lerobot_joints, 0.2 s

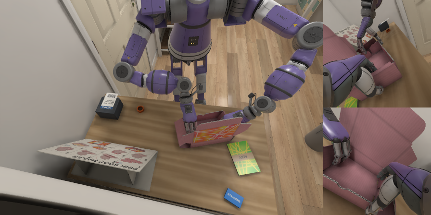R joints 72 36 -88 116 11 -77 82, 445 -45 58, 9 1 -100, 99 11 9, 86, tips 15 -4 125, 21 97 126, 4 98 125, -12 99 121. L joints 102 46 -126 89 -27 24 87, 451 134 27, 3 -13 -99, -16 98 -14, 28, tips 15 -27 124, 21 -71 126, 4 -69 125, -12 -67 122. Torso joints 478. Base. Camera 813 -128 828, -53 -8 -84, 1 99 -10
{"right_j1.pos": 71.6, "right_j2.pos": 36.0, "right_j3.pos": -87.7, "right_j4.pos": 116.5, "right_j5.pos": 11.3, "right_j6.pos": -76.8, "right_j7.pos": 81.5, "right_grip.pos": 90, "right_thumb_x.pos": 15.3, "right_thumb_y.pos": -3.9, "right_thumb_z.pos": 124.7, "right_index_x.pos": 20.5, "right_index_y.pos": 97.3, "right_index_z.pos": 125.8, "right_middle_x.pos": 4.1, "right_middle_y.pos": 97.8, "right_middle_z.pos": 125.3, "right_ring_x.pos": -12.0, "right_ring_y.pos": 99.1, "right_ring_z.pos": 120.6, "left_j1.pos": 102.0, "left_j2.pos": 46.2, "left_j3.pos": -125.6, "left_j4.pos": 88.9, "left_j5.pos": -26.6, "left_j6.pos": 24.5, "left_j7.pos": 86.6, "left_grip.pos": 29, "left_thumb_x.pos": 14.9, "left_thumb_y.pos": -27.2, "left_thumb_z.pos": 123.8, "left_index_x.pos": 20.9, "left_index_y.pos": -71.4, "left_index_z.pos": 125.9, "left_middle_x.pos": 3.6, "left_middle_y.pos": -69.0, "left_middle_z.pos": 125.3, "left_ring_x.pos": -12.2, "left_ring_y.pos": -67.4, "left_ring_z.pos": 122.2, "t1.pos": 478.2, "forward.pos": 0.0, "left.pos": 0.0, "turn_left.pos": 0.0}

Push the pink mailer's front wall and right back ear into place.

{"right_j1.pos": 71.8, "right_j2.pos": 36.0, "right_j3.pos": -87.5, "right_j4.pos": 115.6, "right_j5.pos": 13.1, "right_j6.pos": -76.0, "right_j7.pos": 81.0, "right_grip.pos": 76, "right_thumb_x.pos": 15.3, "right_thumb_y.pos": 6.8, "right_thumb_z.pos": 125.8, "right_index_x.pos": 20.5, "right_index_y.pos": 91.9, "right_index_z.pos": 125.8, "right_middle_x.pos": 4.1, "right_middle_y.pos": 94.2, "right_middle_z.pos": 125.3, "right_ring_x.pos": -13.0, "right_ring_y.pos": 92.2, "right_ring_z.pos": 121.5, "left_j1.pos": 102.0, "left_j2.pos": 46.2, "left_j3.pos": -125.6, "left_j4.pos": 88.8, "left_j5.pos": -26.5, "left_j6.pos": 24.6, "left_j7.pos": 86.7, "left_grip.pos": 28, "left_thumb_x.pos": 14.7, "left_thumb_y.pos": -28.7, "left_thumb_z.pos": 123.5, "left_index_x.pos": 20.9, "left_index_y.pos": -71.5, "left_index_z.pos": 125.9, "left_middle_x.pos": 3.6, "left_middle_y.pos": -68.8, "left_middle_z.pos": 125.3, "left_ring_x.pos": -12.9, "left_ring_y.pos": -65.1, "left_ring_z.pos": 121.4, "t1.pos": 478.0, "forward.pos": 0.0, "left.pos": 0.1, "turn_left.pos": 0.0}
